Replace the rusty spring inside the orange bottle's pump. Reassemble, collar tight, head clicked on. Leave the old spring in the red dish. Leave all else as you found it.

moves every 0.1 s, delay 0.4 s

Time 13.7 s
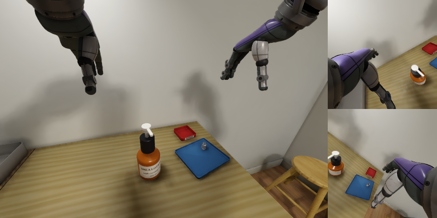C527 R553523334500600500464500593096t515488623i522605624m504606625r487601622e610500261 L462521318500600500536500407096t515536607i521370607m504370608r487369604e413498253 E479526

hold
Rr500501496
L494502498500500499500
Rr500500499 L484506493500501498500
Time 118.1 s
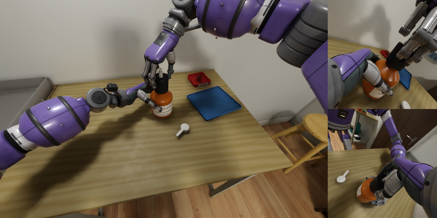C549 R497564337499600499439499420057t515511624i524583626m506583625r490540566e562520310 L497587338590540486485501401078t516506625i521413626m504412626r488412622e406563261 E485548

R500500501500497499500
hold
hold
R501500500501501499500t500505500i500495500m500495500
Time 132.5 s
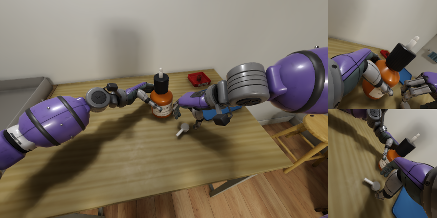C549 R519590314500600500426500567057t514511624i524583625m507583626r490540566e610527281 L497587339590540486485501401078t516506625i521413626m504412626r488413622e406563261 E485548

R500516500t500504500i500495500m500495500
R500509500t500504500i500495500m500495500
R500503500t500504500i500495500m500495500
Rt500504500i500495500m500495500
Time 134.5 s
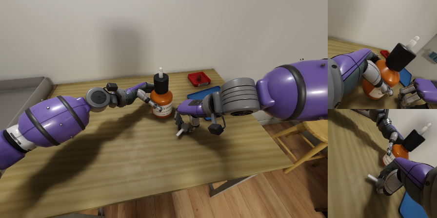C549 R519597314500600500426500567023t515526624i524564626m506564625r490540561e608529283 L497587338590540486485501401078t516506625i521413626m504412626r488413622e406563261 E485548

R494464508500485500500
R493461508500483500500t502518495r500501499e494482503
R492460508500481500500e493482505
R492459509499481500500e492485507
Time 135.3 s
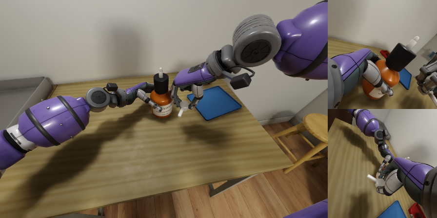C549 R515568319500600500407500536023t515525624i524563625m506564625r490542557e607518284 L497587338590540486485501401078t515506625i521413626m504412626r488413622e406563261 E485548

R489467511500482500500
R486473515500482500500
R481483521500481500500
R476491526500481500500e459493525
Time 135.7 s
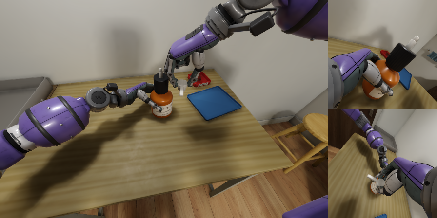C549 R511550322500600500400500508022t515526624i524563625m506564625r490543556e600512289 L497587339590540486485501401078t515506625i521413626m504412626r488413622e406563261 E485548

R476499525500484500500
R479503522500487500500
R488508515500492500500
R494510507501496500500
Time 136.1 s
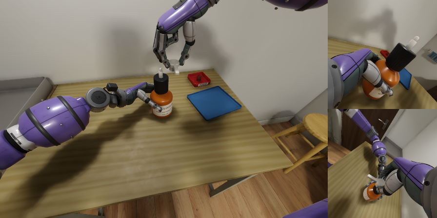C549 R504542330500600500402500480022t515526624i524563625m505564625r490543556e586508298 L497587338590540486485501401078t515506625i521413626m504412626r488413622e406563261 E485548

R498508503
hold
R500501501
hold
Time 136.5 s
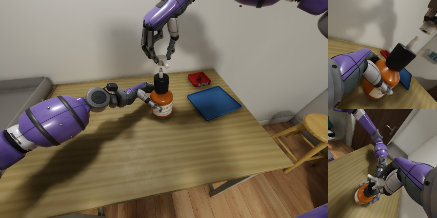C549 R497544337500600500406500467022t515526624i524563625m505564625r490543556e576510304 L497587338590540486484501401078t515506625i521413626m504412626r488413622e406563261 E485548

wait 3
R500502499499500500500t502525492
R500504499498500499500
R500506499
R500507500
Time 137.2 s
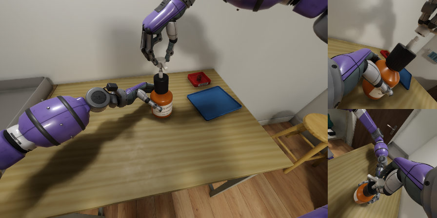C549 R497545337500600500406500467022t515526624i524563625m505564625r490543556e575510304 L497587338590540486484501401078t515506625i521413626m504412626r488413622e406563261 E485548

R500509500
R500511500
R500514501
R501517501e502504500
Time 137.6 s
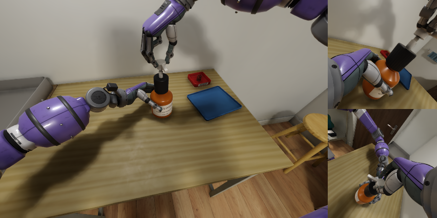C549 R497548337501600499406500467022t515526624i524563625m505564625r490543556e575511304 L497587338590540486484501401078t515506625i521413626m504412626r488413622e406563261 E485548

R501519501e503506500
R501522501e502507501
R501519501
hold
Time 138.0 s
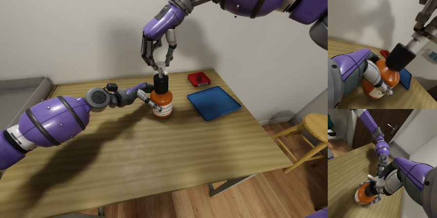C549 R497549337500600499406499467022t515525624i523563625m505563624r490543556e576512305 L497587339590540486485501401078t515506625i521413626m504412626r488413622e406563262 E485548

hold
R501512502
R501507502
R501502501
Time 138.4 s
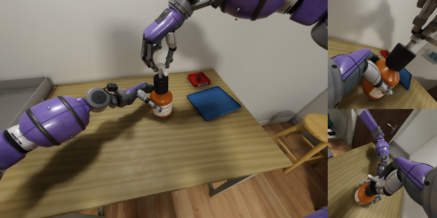C549 R497551337500600500406500467023t515525624i523562625m505563624r490543556e576512305 L497587339590540486485501401078t515506625i521413626m504412626r488413622e406563262 E485548

R501498501
R500498501
hold
hold
hold
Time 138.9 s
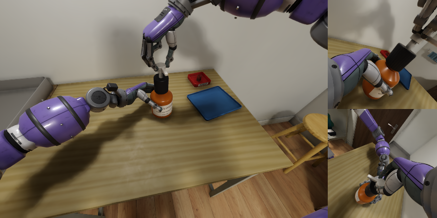C549 R497550337501600499406500466022t515525624i523563625m505563625r490543556e576512305 L497587339590540486484501401078t515506625i521413626m504412626r488413622e406563261 E485548

hold
R500499501
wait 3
R500501500t501513497i499494498m500494498 L500502499499499500500t500487503i499510500m499505500r501502500
R500503500t500500499i500499500m500499500 Lt501500500i500501500m500501500r500501500
Rt500499500i500501500m500501500 Lt500500499i500499500m500499500r500499500
Rt500499500i500502500m500502500 Lt500499500i500499500m500499500r500499500
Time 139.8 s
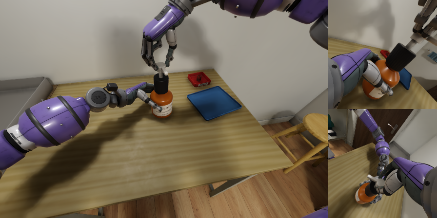C549 R497549337501600499406500467022t515526624i524563625m505564625r490543556e575512305 L497587338590540486484501401078t515506625i521413626m504412626r488413622e406563261 E485548

Rt500499500i500503500m500503500 Lt499500499i500499500m500499500r500498500
R500499500t500498500i500503500m500503500 Lt499502499i500498500m500498500r500497500
R500490500t500493500i500510500m500509500r500499504 L500500500t500509495i499487499m500487499r500487500
R500480500t500489500i500514500m500513500r500498506 L499499500t502517492i499477495m500478496r500480497
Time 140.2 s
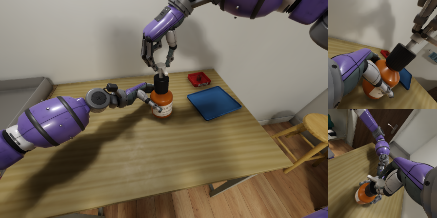C549 R497550337501600499406500467026t515523624i524564625m505565625r490543556e576512305 L497587338591540487485501401084t516509624i522410626m505410626r488411622e405562261 E485548

R505475499t500485500i500517500m501517500r500498508e500487496 L491494502t500520488i500476490m500475491r500475492
R512475497t500484500i500517500m501517500 L480488503500501500500t498517489i500481489m500482491r500481490
R525479494t500487500i500514500m501515500r500500504 L467483504t498511491i500488491m500487491
R535487491r500500502 L460480504r500492494
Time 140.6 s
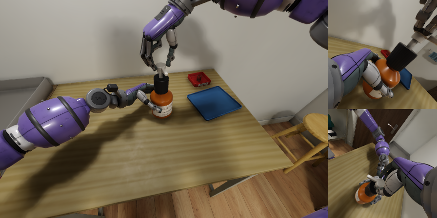C549 R497547337501600499406500467038t515519624i524572625m505572625r490542558e575511304 L497587338591540487485500401096t516515621i521401625m505402626r488402622e405562261 E485548

R541492490m500504500 L462476497
R542493490e530501483 L467472490t501499500
R533494492 L477476488t501497502
R521496495 L486483490t500496503e488487491
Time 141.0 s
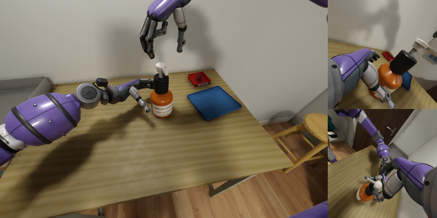C549 R505537335501600499406500467076t515501624i524592626m506592625r490540565e582507300 L487582340590540486485500401096t514535608i521378613m504378615r488379612e401560257 E485548

R510499498 L494492495t500497504
hold
L500501500t500498502
hold
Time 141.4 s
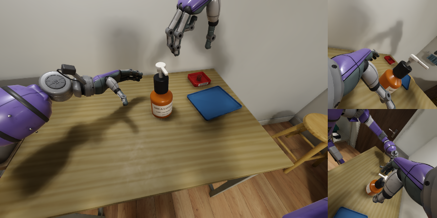C549 R520534331500600499406500467080t515499624i524594626m506594625r490540566e592508294 L474571336590540486485500401096t515534608i521376612m504376613r488375609e393555252 E485548

hold
hold
hold
hold
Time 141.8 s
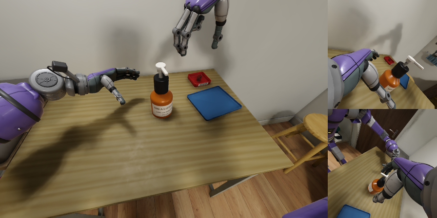C549 R522534331501600499406500467080t515499624i524594626m506594625r490540566e593508294 L473570335590540486485500401096t515531612i521376612m504376613r488375609e393554251 E485548

hold
hold
hold
hold
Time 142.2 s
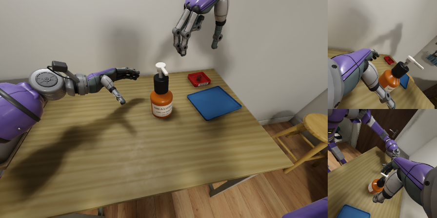C549 R522534331501600499406500467080t515499624i524594626m506594625r490540566e592508294 L473570335590540486484500401096t515531612i521376612m504376613r488375609e393554251 E485548

hold
hold
hold
hold
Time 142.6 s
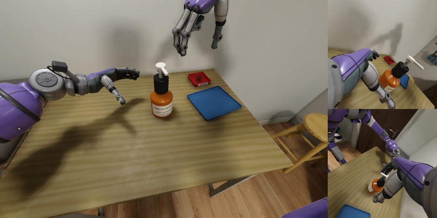C549 R522534331501600499406500467080t515499624i524594626m506594625r490540566e592508294 L473570335590540486484500401096t515531612i521376612m504376613r488375609e393554251 E485548

done
